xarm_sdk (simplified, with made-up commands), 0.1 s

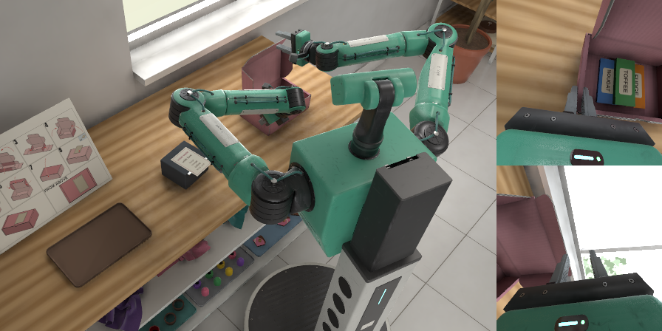R 671 -96 303, 93 31 -20, 18 7 98, 40. L 559 3 56, 54 19 -82, 33 -94 0, 9. Base. Camera -606 701 1293, 59 -33 -74, -43 -90 5
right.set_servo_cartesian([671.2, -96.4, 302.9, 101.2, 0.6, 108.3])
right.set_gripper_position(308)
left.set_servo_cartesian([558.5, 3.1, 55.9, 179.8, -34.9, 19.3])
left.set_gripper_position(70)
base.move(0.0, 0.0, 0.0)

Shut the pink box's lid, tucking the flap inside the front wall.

right.set_servo_cartesian([715.7, -81.5, 296.7, 101.4, 0.6, 108.8])
left.set_servo_cartesian([559.0, 3.0, 56.1, 179.9, -35.2, 19.1])
left.set_gripper_position(0)
base.move(-0.1, 0.0, 0.0)
